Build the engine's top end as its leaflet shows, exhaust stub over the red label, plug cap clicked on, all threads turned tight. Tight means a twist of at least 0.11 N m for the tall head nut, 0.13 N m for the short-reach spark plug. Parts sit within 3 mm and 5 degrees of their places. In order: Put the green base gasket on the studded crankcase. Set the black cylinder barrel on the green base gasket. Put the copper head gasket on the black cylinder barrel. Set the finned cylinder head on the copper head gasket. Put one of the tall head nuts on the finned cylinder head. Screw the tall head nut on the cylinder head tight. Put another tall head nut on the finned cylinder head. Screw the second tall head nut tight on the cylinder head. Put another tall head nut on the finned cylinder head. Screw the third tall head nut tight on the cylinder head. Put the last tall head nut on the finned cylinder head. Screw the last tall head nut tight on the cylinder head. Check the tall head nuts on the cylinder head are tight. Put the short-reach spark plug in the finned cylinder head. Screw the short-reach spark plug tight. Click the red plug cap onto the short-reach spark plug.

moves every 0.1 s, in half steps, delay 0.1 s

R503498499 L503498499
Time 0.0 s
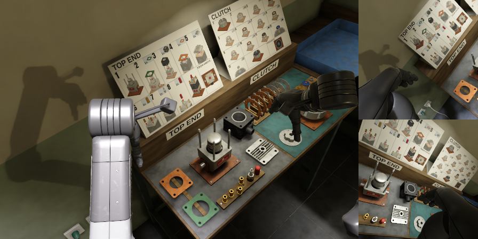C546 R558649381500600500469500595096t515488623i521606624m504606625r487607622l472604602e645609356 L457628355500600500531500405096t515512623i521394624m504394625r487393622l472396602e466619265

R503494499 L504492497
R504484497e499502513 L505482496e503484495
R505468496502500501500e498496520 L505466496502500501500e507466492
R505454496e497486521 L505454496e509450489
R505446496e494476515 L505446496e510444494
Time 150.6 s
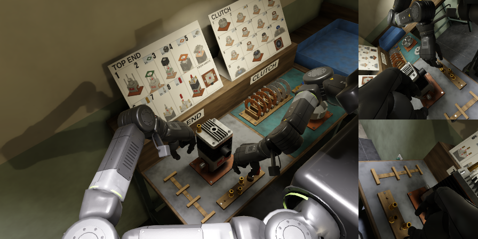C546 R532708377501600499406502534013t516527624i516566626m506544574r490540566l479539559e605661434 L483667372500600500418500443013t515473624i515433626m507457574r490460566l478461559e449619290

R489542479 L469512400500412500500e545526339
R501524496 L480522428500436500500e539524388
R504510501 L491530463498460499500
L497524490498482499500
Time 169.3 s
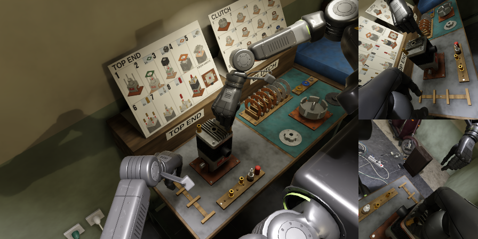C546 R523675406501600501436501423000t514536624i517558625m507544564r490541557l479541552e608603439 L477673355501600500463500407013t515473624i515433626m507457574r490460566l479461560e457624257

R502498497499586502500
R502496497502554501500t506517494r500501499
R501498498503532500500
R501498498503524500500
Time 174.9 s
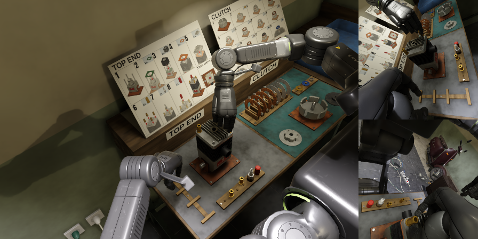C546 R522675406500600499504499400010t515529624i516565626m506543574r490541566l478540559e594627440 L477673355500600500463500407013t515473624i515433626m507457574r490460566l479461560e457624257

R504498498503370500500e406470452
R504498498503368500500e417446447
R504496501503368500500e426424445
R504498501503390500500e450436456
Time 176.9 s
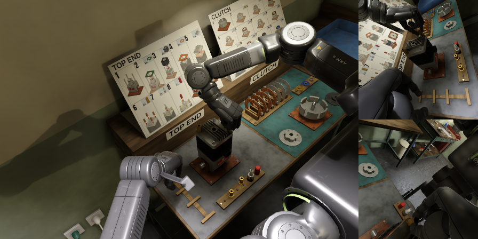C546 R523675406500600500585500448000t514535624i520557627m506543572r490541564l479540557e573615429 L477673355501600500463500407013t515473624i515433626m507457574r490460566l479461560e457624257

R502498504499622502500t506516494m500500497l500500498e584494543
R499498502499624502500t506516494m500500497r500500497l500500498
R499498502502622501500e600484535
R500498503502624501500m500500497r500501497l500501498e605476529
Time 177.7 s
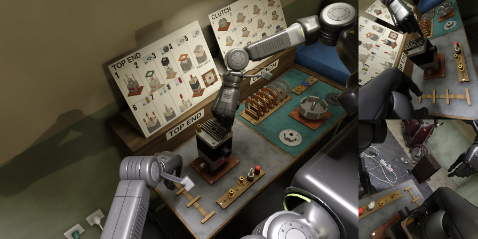C546 R523675406501600501449501414000t517535624i516558626m507544565r490541558l478541552e606608440 L477673355501600500463500407013t515473624i515433626m507457574r490460566l479461560e457624257

R502498501500606503500e503362441
R502498501499588502500
R503498502499558502500
R502498504500536500500
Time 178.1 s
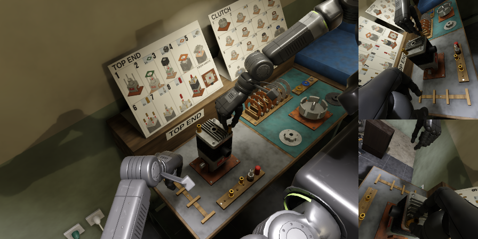C546 R523675406501600500406501466001t516535624i516557626m507545563r490542556l478542551e609586431 L477673355500600500463500407013t515473624i515433626m507457574r490460566l479461560e457624257

R503498502502524501500e465444447
R503498502502522501500e474462462
R504498501500522500500e488482480
R504500501498522499500
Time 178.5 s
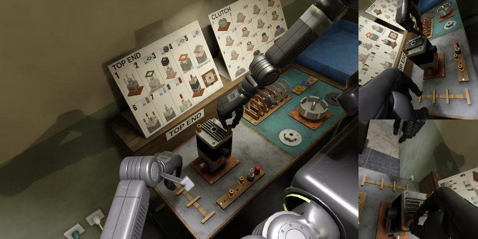C546 R523675406500600500401500485001t516535624i516557626m507545563r490542556l478542551e602573421 L477673355501600500463500407013t515473624i515433626m507457574r490460566l479461560e457624257

R503498502500522500500e510512513
R503498502500522500500
R503498502500522500500
R503498502500522500500
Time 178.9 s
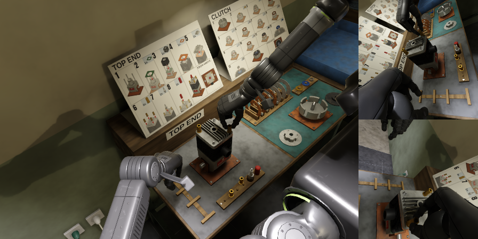C546 R523675406500600500400500499001t516535624i516557626m507545563r490542556l478542551e604575422 L477673355501600500463500407013t515473624i515433626m507457574r490460566l479461560e457624257

R504500501500534500500
R503500502500566500500e490530520
R503498502500598500500
R503498500500616500500e425502479
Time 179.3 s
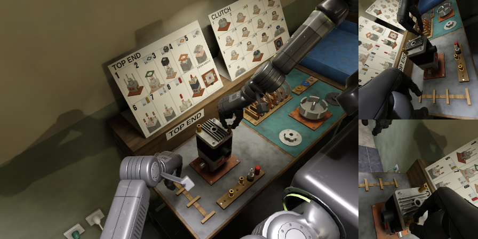C546 R523675407501600499403501523001t516535624i516557626m507545563r490542556l478542551e605580427 L477673355500600500462500407013t515473624i515433626m507457574r490460566l479461560e457624257

R503498500502618501500
R502498501503620500500e404520476
R502498501500620500500e412566505
R503498500500622500500e417584512
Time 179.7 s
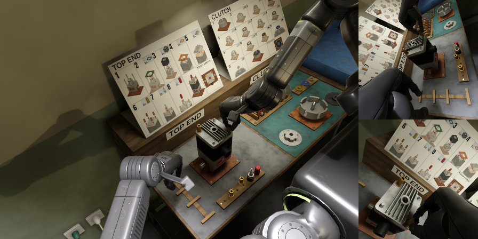C546 R523675407500600500445500583001t515534624i516557626m507545563r490542556l478542551e590581423 L477673355500600500462500407013t515473624i515433626m507457574r490460566l479461560e457624257

R504498501500622500500
R503498500500622497500e425534472
R503498500498616499500e437514463
R501498498500594500500i503482493r500501500
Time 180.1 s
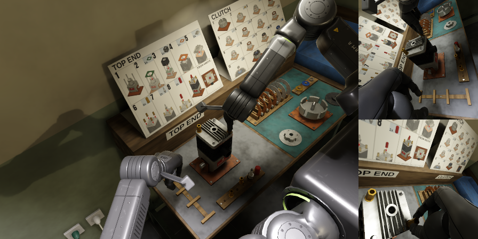C546 R523675407500600500521500598001t515534624i516556626m507545563r490542556l478542551e576593422 L477673355500600500462500407013t515473624i515433626m507457574r490460566l479461560e457624257

R501498498500570500500
R503498500500538500500
hold
hold
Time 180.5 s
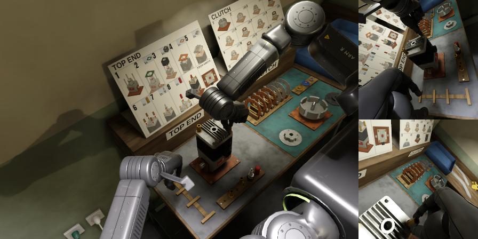C546 R523675406500600500564500576001t514535624i516557626m507545563r490543556l478542551e569595419 L477673355500600500463500407013t515473624i515433626m507457574r490460566l479461560e457624257

hold
Rt505518494
Rt503512496i501488496
R501498498499498502500t500503499i500497499
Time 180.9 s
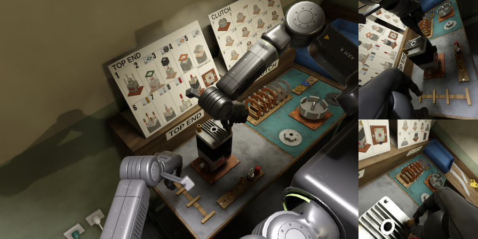C546 R523675406500600500565500576001t514535624i516557626m507545563r490543556l478542551e569595419 L477673355500600500462500407013t515473624i515433626m507457574r490460566l479461560e457624257

R501498498499492502500t499499500i500501500
R503498500500476500500t500498500i501501500
R502498501500454500500t500498500i500501500
R502498501500420500500t500497500i500501500e530478511
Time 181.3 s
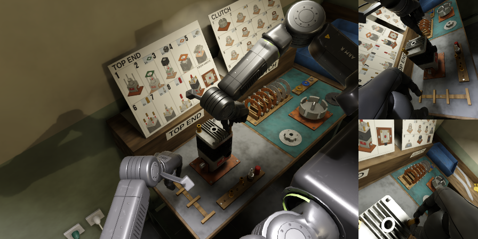C546 R523675406500600500558500582005t514533624i516559627m507545563r490543556l478542551e570595419 L477673355501600500463500407013t515473624i515433626m507457574r490460566l479461560e457624257

R500498500500392500500t500494500i499507499m500500502r500499502l500499501
R503498500500376500500t501496500i499507498m500499505r500498504l500500503
R503498500500372500500t501499500i499504499m500499504r500499503l500499503e584484543
R503498500499370502500m500499506r500499506l501498506
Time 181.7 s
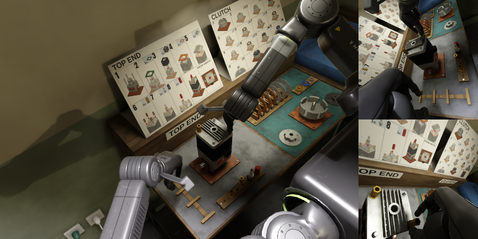C546 R522675406500600500492500600012t514528624i515565625m507544566r490541559l478541553e578591423 L477673355501600500463500407013t515473624i515433626m507457574r490460566l479461560e457624257

R501498498500370500500i500499500m500501504e607500548
R500498497500372500500m500501504r500499505l500500503
R501498498500378500500i500499500m500500502r500500502l500500502e604514536
R500498500499392502500i500499500m499500502r500500502
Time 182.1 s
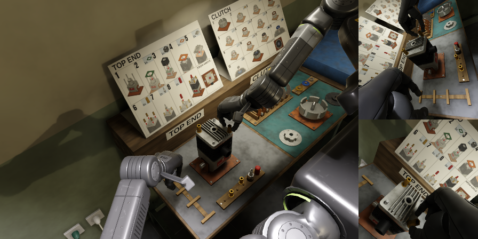C546 R522675406501600500420501560011t515529624i515565625m507544571r490540565l478540558e597591432 L477673355500600500462500407013t515473624i515433626m507457574r490460566l479461560e457624257

R502498501499406502500e558492504
R502498501499416502500m500500502l501500501
R502498501499428502500
R500498500499436502500e515516510
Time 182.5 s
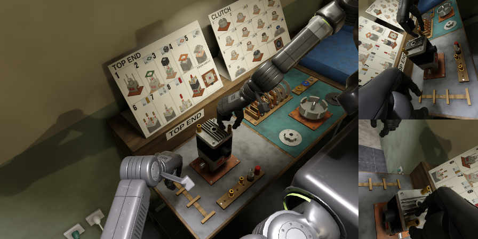C546 R522675406501600500400501503010t515529624i515565625m506544573r490540566l479539560e610591434 L477673355500600500463500407013t515473624i515433626m507457574r490460566l479461560e457624257

R499496502499440502500e519558528
R502498501500440500500e524598541
R504500501500432500500e518624542
R503500500500420500500e498640534
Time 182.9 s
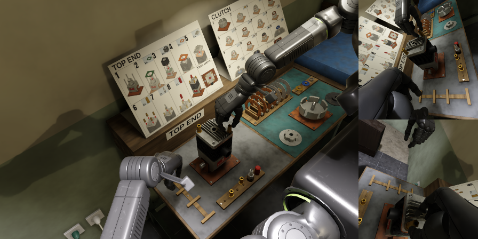C546 R522675406501600500406501465011t515528624i515565625m507544574r490540566l479539560e614599438 L477673355501600500463500407013t515473624i515433626m507457574r490460566l479461560e457624257

R503500500500410500500t500502500e478626521
R503500500500394500500
R503498500500382500500t500501500
R502496497499372502500
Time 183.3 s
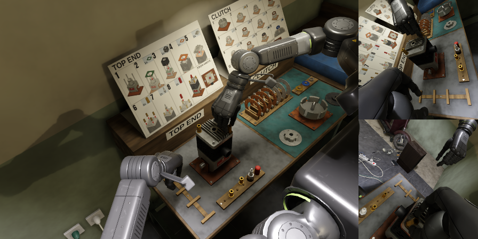C546 R522675406501600500443501418009t515530624i515565625m507544574r490540566l479539560e610622443 L477673355500600500463500407013t515473624i515433626m507457574r490460566l479461560e457625257

R504498498500368500500e390516475
R504500498500368500500e386496464
R503498500502370501500e392482459
R504498501502370501500
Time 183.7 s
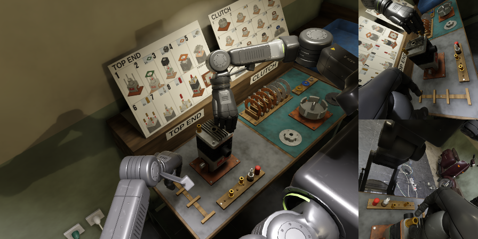C546 R522675406500600499523499403010t515530624i515565625m507544574r490540566l479539560e591627439 L477673355500600500463500407013t515473624i515433626m507457574r490460566l479461560e457624257

R504498501503370500500e410456450
R504498501503370500500e418430446
R505496504504374501500e434418448
R505496504503412500500
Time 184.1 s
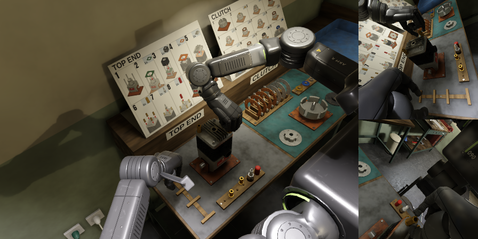C546 R523675406499600499588500453010t515530624i515565625m507544574r490540566l479539560e574620430 L477673355501600500462500407013t515473624i515433626m507457574r490460566l479461560e457624257

hold
hold
R503498502502500501500
hold
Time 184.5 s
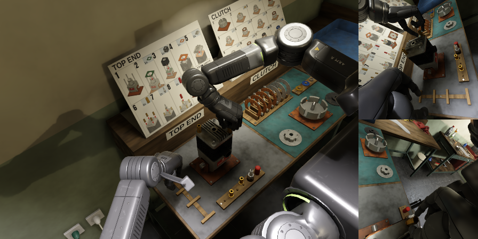C546 R523675406500600500598500480010t515530624i515565625m507544574r490540566l479539560e570614426 L477673355501600500462500407013t515473624i515433626m507457574r490460566l479461560e457624257

R501498498
R501498498500494500500t500505500i500495500
R503498500500480500500
R503500502500476500500t500505500i500495500
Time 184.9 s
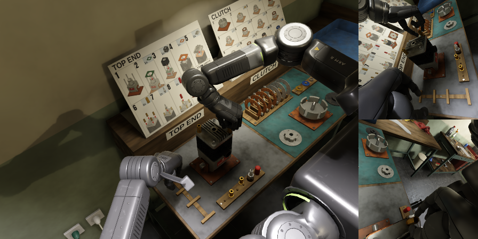C546 R523675406500600500598500482006t515532624i515562626m507544574r490540566l479539560e570614426 L477673355501600500463500407013t515473624i515433626m507457574r490460566l479461560e457624257

Rt500505500i500499500
R502498501500500500500t500504500
R503498500500512500500t500501499i500497499
R503498500500524500500t501506498i502490498m500500499r500500499l500500499e502498501
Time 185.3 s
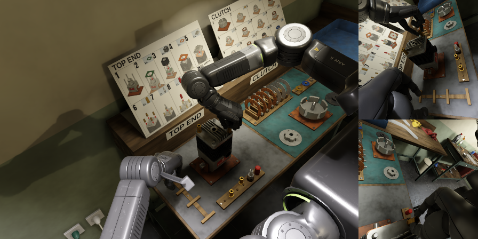C546 R523675406500600500599500489002t515536625i515562626m507544574r490540566l479539560e569614425 L477673355501600500463500407013t515473624i515433626m507457574r490460566l479461560e457624257

R503500500500540500500t501512496i503484495m500500497r500500497l500500497
R503498500502564501500t502516494i503481493
R503500500502592501500t502516494m500500497r500500497l501500497e536508526
R502498501499612502500t503517494i503482493m500500497r500500497l501501498
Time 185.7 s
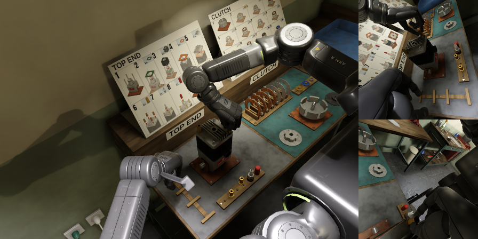C546 R523675406500600501591500459000t515537624i516559626m507544571r490540564l479539557e571615427 L477673355500600500462500407013t515473624i515433626m507457574r490460566l479461560e457624257

R502498501499622502500t502517494m500500497l501501498e569500541
R502498501499624502500m500500497r500500497l500500498
R502498501500626500500m500500497l500500498e592490541
R502498501499624502500m500500497r500501497l500500498
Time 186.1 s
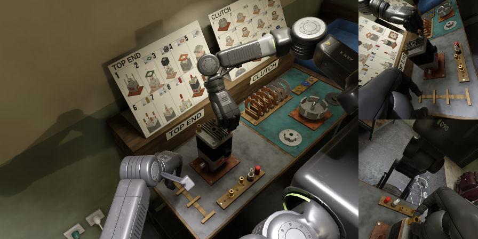C546 R523675406500600501536500407000t515537624i517559626m507544568r490540560l479540554e583615434 L477673355501600500462500407013t515473624i515433626m507457574r490460566l479461560e457624257

R503498500500626503500e606474530
R503498500500624503500t503517494m500500497r500501498l500501498
R502498501502626501500e592444506
R500498500499620502500m500501498r500501498
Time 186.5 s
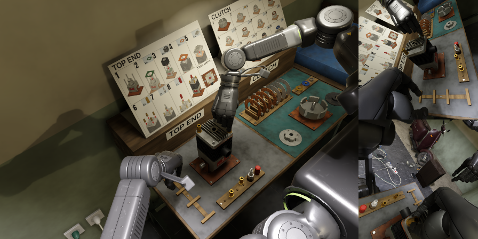C546 R523675407501600501457501410000t515537624i517559626m507544564r490541558l478541552e602611440 L477673355500600500463500407013t515473624i515433626m507457574r490460566l479461560e457624257

R500498500499608502500e543404475
R501498498500598503500
R501498498500574503500
R498498499499550502500
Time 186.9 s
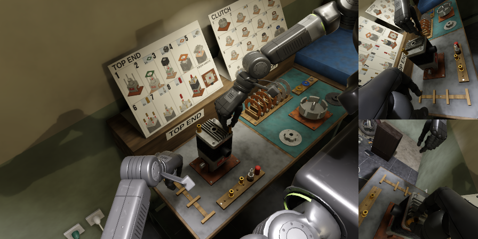C546 R523675407501600501410501457001t516536624i517559626m507545563r490542556l478541551e611595436 L477673355500600500463500407013t515473624i515433626m507457574r490460566l479461560e457624257

R498498499497530500500
R500498500500522500500
R500498500500522500500
R500498500500522500500e464448452
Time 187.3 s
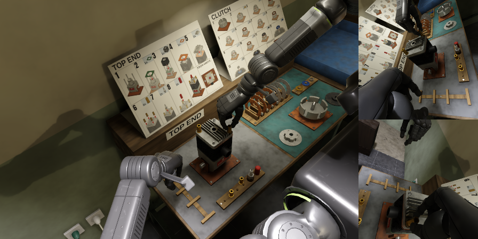C546 R523675407500600500403500477001t515536624i517558625m507545563r490542556l478541551e607580427 L477673355500600500462500407013t515473624i515433626m507457574r490460566l479461560e457624257

R502498501500522500500e476466466
R502498501500520500500e488486483
R501500498500520500500
R500500500500522500500t504518493i501484494r499501499l500501499
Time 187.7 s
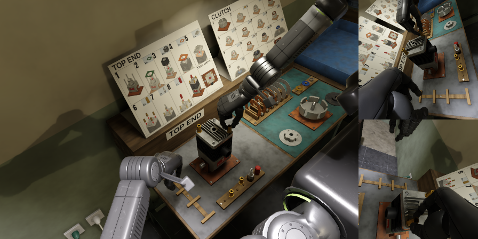C546 R523675407501600500400501490001t515536624i517558625m507545563r490542556l478541551e602573420 L477673355501600500463500407013t515473624i515433626m507457574r490460566l479461560e457624257

R500498500500522500500e517528526
R502498501500526500500
R502500501500546500500
R500498500500570500500
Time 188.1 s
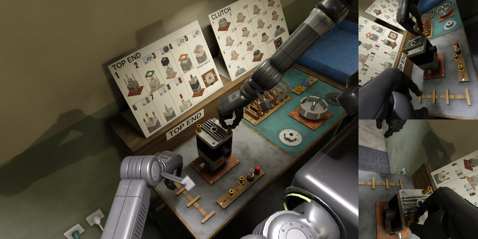C546 R523676406501600500400501506001t516536624i516558625m507545563r489543556l478542550e605577424 L477673355500600500462500407013t515473624i515433626m507457574r490460566l479461560e457624257

R500498500500590503500
R500498500502604501500e433506488
R500498500502616501500e407490466
R499498502500622500500e399506467
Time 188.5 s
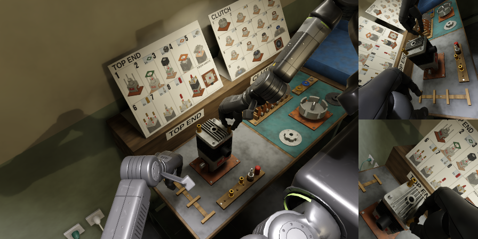C546 R523675406500600500420500561001t516536624i516558625m507545563r489543556l478542550e600583428 L477673355500600500463500407013t515473624i515433626m507457574r490460566l479461560e457624257

R499498502500626500500e405552492
R502498501500628500500
R502498501500626500500
R500498500501624498500
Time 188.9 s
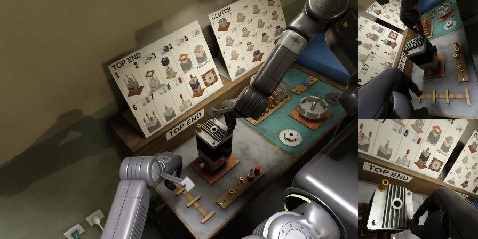C546 R523676406499600499489500599001t515535624i516558625m507545563r489543556l478542550e583589424 L477673355500600500463500407013t515473624i515433626m507457574r490460566l479461560e457624257

R500498500500618497500e433528468
R500498500498600499500e452514470
R502498501498572499500t506519493
R503498500500540500500
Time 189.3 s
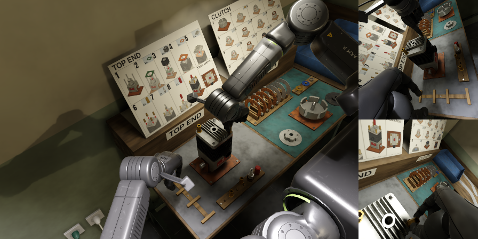C546 R523676406500600500556500583001t514536624i516558625m507545563r489543556l478542550e571593419 L477673355500600500463500407013t515473624i515433626m507457574r490460566l479461560e457624257

hold
hold
R502498501498498499500t504517494i503486495
R500498500498492499500t502508498i501494498
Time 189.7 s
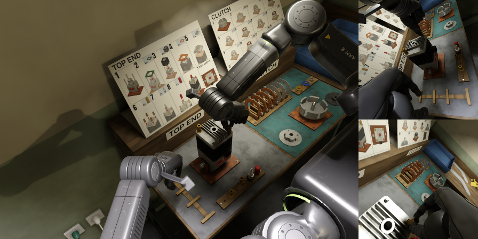C546 R523676406500600501565500576001t516536624i516558625m507545563r489543556l478542550e569594417 L477673355500600500462500407013t515473624i515433626m507457574r490460566l479461560e457624257

R499498502498480499500t499500500i500501500
R500498503499460502500t500499500
R502498501499426502500t500498500i500501500
R503498500500396500500t501498500i500501500e545474520
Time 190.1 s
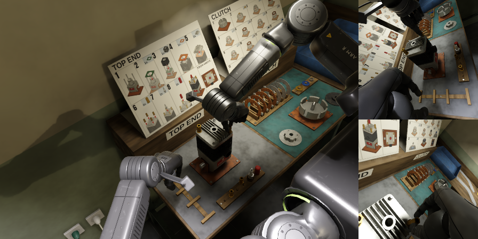C546 R523676406500600500551500586004t515534625i516560626m507545563r489543556l478542550e570593418 L477673355501600500462500407013t515473624i515433626m507457574r490460566l479461560e457624257

R504498498500376500500t500496500i499503500
R504498498498372499500i499504500m500498503r500499504l501498503e581496549
R504500498498372499500m500499503l500499503
R503500500500372500500i500501500m500499507r500498507l501498506
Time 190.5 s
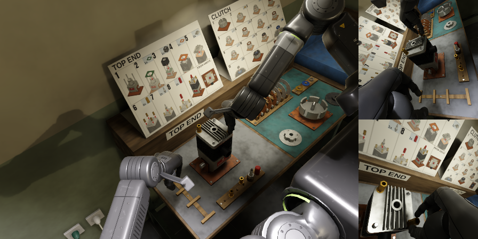C546 R523675406501600499475501597009t516530625i515564626m507544565r490542558l478541552e582589424 L477673355501600500463500407013t515473624i515433626m507457574r490460566l479461560e457624257

R503498500499372502500m500501505r500499503l500499503
R503498500499374502500m500500504r500500502l501498503
R502498501499388502500m499500502r500500502l501499503e593514527
R502498501500402503500m499500502
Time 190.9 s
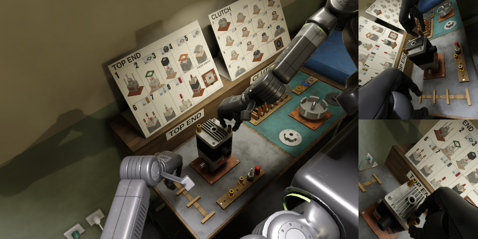C546 R523676406501600500412501547009t515530625i515564626m507544570r490541562l478539557e603594434 L477673355500600500462500407013t515473624i515433626m507457574r490460566l479461560e457624257

R500498500499412502500m500500502r500500502
R502500501500422500500m500500502r500500502l500500501
R500498503499430502500m500500502
R500498503500436503500m500500502e517552521
